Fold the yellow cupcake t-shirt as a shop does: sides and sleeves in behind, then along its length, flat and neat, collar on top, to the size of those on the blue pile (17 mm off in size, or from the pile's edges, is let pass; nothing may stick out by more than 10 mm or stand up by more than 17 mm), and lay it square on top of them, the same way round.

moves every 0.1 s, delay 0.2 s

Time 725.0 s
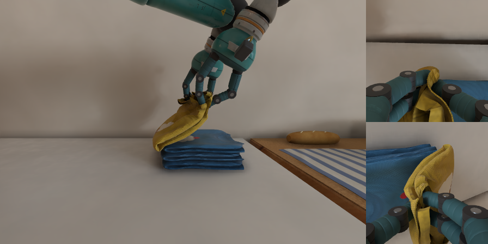C510 R512502338452582531412453489002t500483645i512502646m488501646e606450285 L507503372464580548593535511000t500512644i512498646m488495645e470456297 E500510

R511510501501501505500e512504491 L511511501502501502500
R510510501501501504500 L510511501502501502500
R510510502501501504500 L509510502503501502500
R510512501501501504500 L509511502503501502500
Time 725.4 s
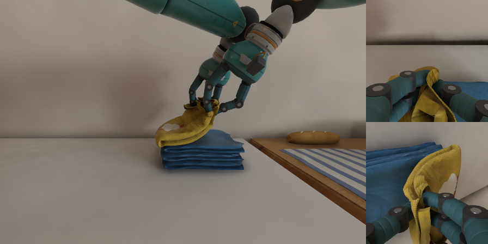C510 R517507338447578533416447490002t500483645i512502646m488501646e612453281 L512507373463577551592537511000t500512644i512498646m488495645e476460295 E500510

R509510501501501504500 L509510501502501501500
R508509501501500503500 L508510500502501501500
R507509501500500503500 L506509501502501501500
R506509501500501503500 L506509501502501501500
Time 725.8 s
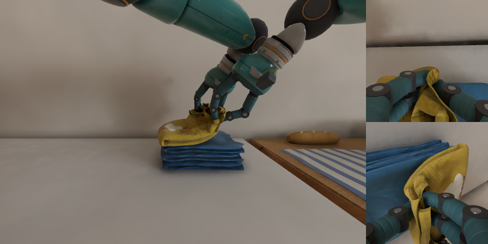C510 R521511339443574534419442490002t500483645i512502646m488501646e616457278 L516512373462574555591539511000t500512644i512498646m488495645e482464292 E500510

R505508501 L505508501
R505507501500500502500 L505506501501500501500
R503504501 L503503501
hold
